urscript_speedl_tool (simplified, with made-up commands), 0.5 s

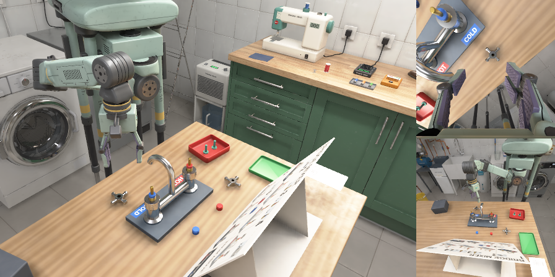R -195 531 672, 0 100 -1, -99 0 -13, 70. Base. Camera 681, 3 56 83, 100 -6 0

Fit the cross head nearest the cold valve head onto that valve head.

speedl(in_tool([0.002, 0.043, 0.168, 0.00, 0.00, -0.95]), a=5)
rq_move(106)
set_base([0.000, 0.000, 0.000])
